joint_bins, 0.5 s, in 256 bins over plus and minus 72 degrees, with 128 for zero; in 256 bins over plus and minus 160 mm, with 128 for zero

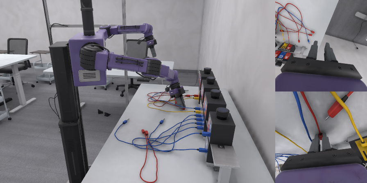R joints 80 5 71 62 -87 -97 151, 593 -70 870, 27 -39 -88, 82 58 0, 13. L joints 142 78 44 109 -57 -90 41, 505 381 1113, 29 -7 -96, 24 97 0, 26. Torso joints 827. Base. Camera 154 -1212 1446, 12 92 -37, 99 -14 -1

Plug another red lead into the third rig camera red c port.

143 150 135 170 127 123 113 0 128 128 128 128 128 128 128 70 128 128 128 128
